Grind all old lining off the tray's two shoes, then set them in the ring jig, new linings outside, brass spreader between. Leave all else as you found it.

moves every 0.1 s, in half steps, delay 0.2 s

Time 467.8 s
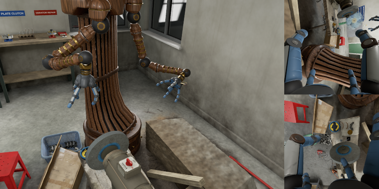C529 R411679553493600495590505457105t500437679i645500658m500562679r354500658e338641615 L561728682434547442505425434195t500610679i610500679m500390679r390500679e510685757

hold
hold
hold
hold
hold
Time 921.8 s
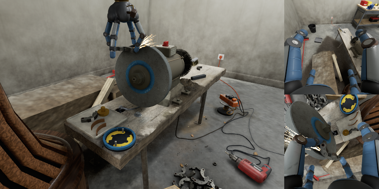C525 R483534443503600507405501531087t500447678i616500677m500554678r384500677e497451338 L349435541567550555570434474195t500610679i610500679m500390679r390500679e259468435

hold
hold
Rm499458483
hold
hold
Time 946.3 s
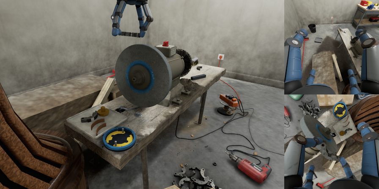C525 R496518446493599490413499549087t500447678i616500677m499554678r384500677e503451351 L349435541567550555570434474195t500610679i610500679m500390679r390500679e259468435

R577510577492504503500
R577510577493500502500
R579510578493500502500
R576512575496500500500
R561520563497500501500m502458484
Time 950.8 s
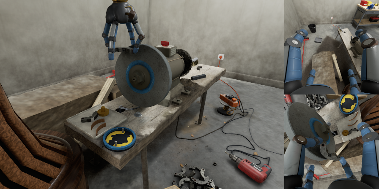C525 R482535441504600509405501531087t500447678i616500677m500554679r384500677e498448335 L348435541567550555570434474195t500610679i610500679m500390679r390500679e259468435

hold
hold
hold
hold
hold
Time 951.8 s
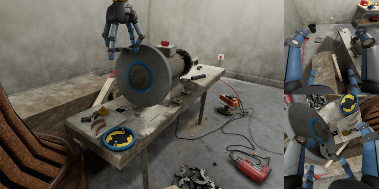C525 R483535441504600509405501531087t500447678i616500677m500554679r384500677e498448335 L349435541567550555570434474195t500610679i610500679m500390679r390500679e259468435

R506502513
R502502507
hold
R500500504
hold
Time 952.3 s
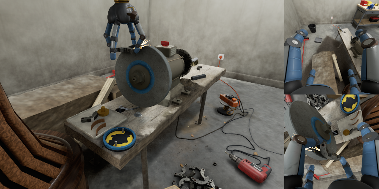C525 R484535443504600509405501531087t500447678i616500677m501554678r384500677e498449337 L349435541567550555570434474195t500610679i610500679m500390679r390500679e259468435

hold
R499502504
hold
hold
hold
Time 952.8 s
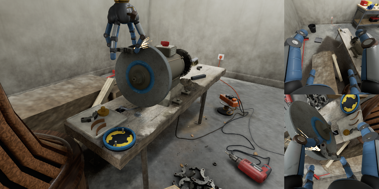C525 R484535443504600509405501531087t500447678i616500677m501554678r384500677e498449337 L349435541567550555570434474195t500610679i610500679m500390679r390500679e259468435

Rm497458483
hold
hold
hold
hold
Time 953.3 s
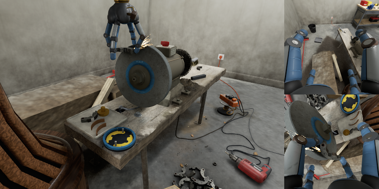C525 R484535443504600509405501531087t500447678i616500677m501554678r384500677e498449337 L349435541567550555570434474195t500610679i610500679m500390679r390500679e259468435

hold
hold
hold
hold
hold
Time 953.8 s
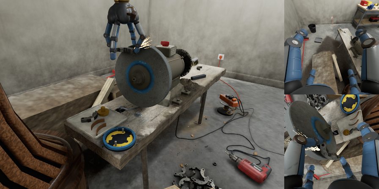C525 R484535443504600509405501531087t500447678i616500677m500554678r384500677e498449337 L349435541567550555570434474195t500610679i610500679m500390679r390500679e259468435

hold
hold
hold
hold
hold
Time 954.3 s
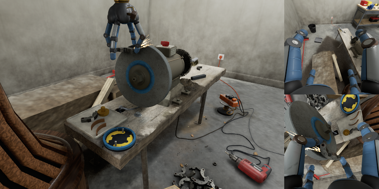C525 R484535443504600509405501531087t500447678i616500677m500554678r384500677e498449337 L349435541567550555570434474195t500610679i610500679m500390679r390500679e259468435

hold
hold
hold
hold
hold
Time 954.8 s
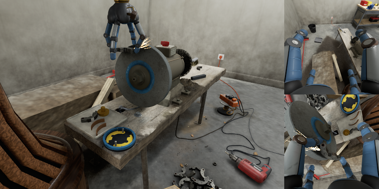C525 R484535443504600509405501531087t500447678i616500677m500554678r384500677e498449337 L349435541567550555570434474195t500610679i610500679m500390679r390500679e259468435

Rm496458483
hold
hold
hold
hold
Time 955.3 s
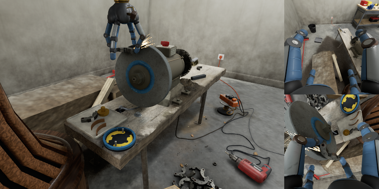C525 R484535443504600509405501531087t500447678i616500677m499554678r384500677e498449337 L349435541567550555570434474195t500610679i610500679m500390679r390500679e259468435

hold
hold
hold
Rm499458483
hold
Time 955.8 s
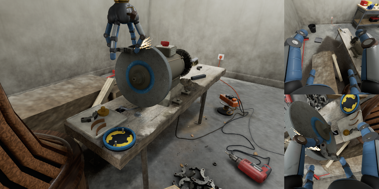C525 R484535443504600509405501531087t500447678i616500677m499554678r384500677e498449337 L349435541567550555570434474195t500610679i610500679m500390679r390500679e259468435

hold
hold
hold
hold
hold
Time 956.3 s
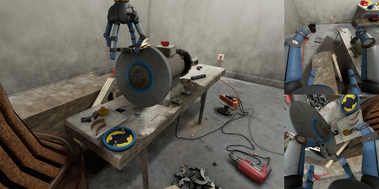C525 R484535443504600509405501531087t500447678i616500677m500554678r384500677e498449337 L349435541567550555570434474195t500610679i610500679m500390679r390500679e259468435

hold
hold
R500500504497502501500
R502498507494502504500
R502498507491504505500
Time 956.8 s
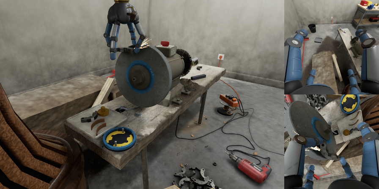C525 R484535443503600508405501532087t500447678i616500677m500554678r384500677e498450338 L349435541567550555570434474195t500610679i610500679m500390679r390500679e259468435

R502498507491504505500
R502498507491504505500
R502498507491502505500
hold
R498500506497500501500
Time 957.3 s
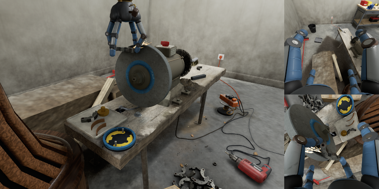C525 R484534443498600500406498535087t500447678i616500677m500554678r384500677e500451343 L349435541567550555570434474195t500610679i610500679m500390679r390500679e259468435

hold
hold
hold
hold
hold
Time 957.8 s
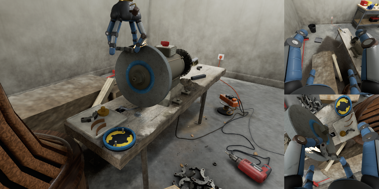C525 R484534443497600498406498535087t500447678i616500677m500554678r384500677e500452344 L349435541567550555570434474195t500610679i610500679m500390679r390500679e259468435

hold
hold
hold
hold
hold
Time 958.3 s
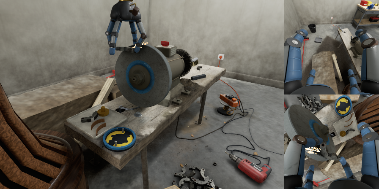C525 R484534443498600498406498535087t500447678i616500677m500554678r384500677e500452344 L349435541567550555570434474195t500610679i610500679m500390679r390500679e259468435

hold
hold
hold
hold
hold
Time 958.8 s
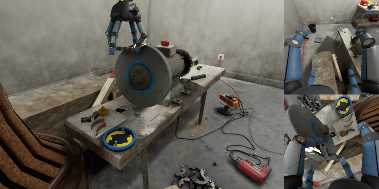C525 R484534443498600498406498535087t500447678i616500677m500554678r384500677e500452344 L349435541567550555570434474195t500610679i610500679m500390679r390500679e259468435

hold
hold
hold
hold
hold
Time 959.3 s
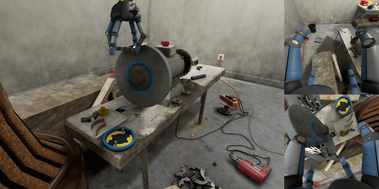C525 R484534443498600498406498535087t500447678i616500677m500554678r384500677e500452344 L349435541567550555570434474195t500610679i610500679m500390679r390500679e259468435

hold
hold
hold
hold
hold
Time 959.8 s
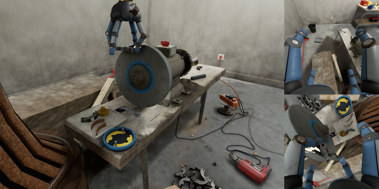C525 R484534443498600498406498535087t500447678i616500677m500554678r384500677e500452344 L349435541567550555570434474195t500610679i610500679m500390679r390500679e259468435

hold
hold
hold
hold
hold
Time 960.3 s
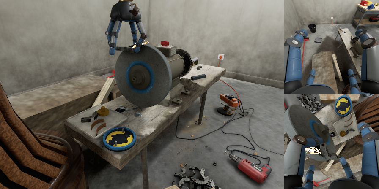C525 R484534443497600498406498535087t500447678i616500677m500554679r384500677e500452344 L349435541567550555570434474195t500610679i610500679m500390679r390500679e259468435

hold
hold
hold
hold
hold
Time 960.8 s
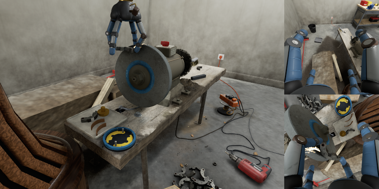C525 R484534443498600498406498535087t500447678i616500677m500554678r384500677e500452344 L349435541567550555570434474195t500610679i610500679m500390679r390500679e259468435

hold
hold
hold
hold
hold
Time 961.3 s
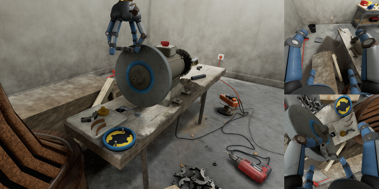C525 R484534443498600498406498535087t500447678i616500677m500554679r384500677e500452344 L349435541567550555570434474195t500610679i610500679m500390679r390500679e259468435

hold
hold
hold
Rm497458482
hold
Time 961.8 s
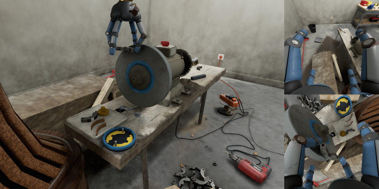C525 R484534443498600498406498535087t500447678i616500677m500554678r384500677e500452344 L349435541567550555570434474195t500610679i610500679m500390679r390500679e259468435

hold
hold
hold
hold
hold
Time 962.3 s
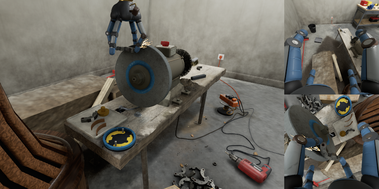C525 R484534443497600498406498535087t500447678i616500677m498554678r384500677e500452344 L349435541567550555570434474195t500610679i610500679m500390679r390500679e259468435

hold
hold
hold
Rm499459483
hold
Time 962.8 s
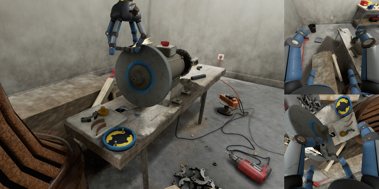C525 R484534443498600498406498535087t500447678i616500677m498554678r384500677e500452344 L349435541567550555570434474195t500610679i610500679m500390679r390500679e259468435

hold
hold
R494500498
R490500492
R492500493m501458483
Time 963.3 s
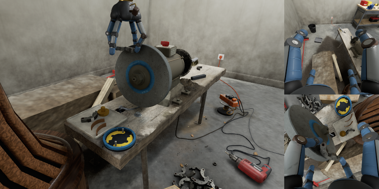C525 R484534443498600499406498535087t500447678i616500677m497554678r384500677e500452343 L349435541567550555570434474195t500610679i610500679m500390679r390500679e259468435

hold
Rm503458483
hold
hold
hold
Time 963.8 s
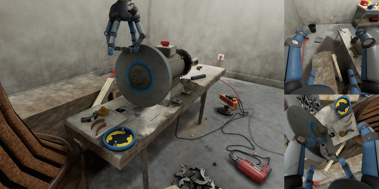C525 R483534442498600499406498535087t500447678i616500677m499554678r384500677e499451342 L348435541567550555570434474195t500610679i610500679m500390679r390500679e259468435

R499500502
hold
hold
R494472493501500498500
R492440488501502498500
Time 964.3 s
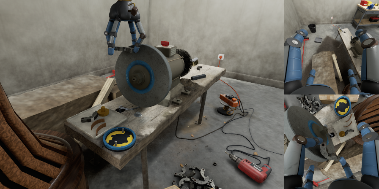C525 R483534442498600499406498535087t500447678i616500677m499554678r384500677e499451342 L349435541567550555570434474195t500610679i610500679m500390679r390500679e259468435

R513428499497510501500
R543432517490518505500
R573458544482524508500
R591490568479526509500
R585508585482518508500e540502606
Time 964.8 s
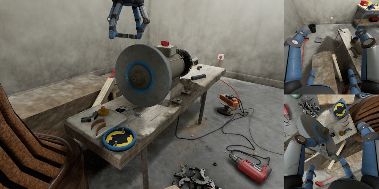C525 R491518444495600493411499546087t500447678i616500677m499554678r384500677e503451347 L348435541567550555570434474195t500610679i610500679m500390679r390500679e259468435

R569512592487506506500
R562514595490500505500
R557516591490500503500
R542524568496500500500
R526534543498500499500
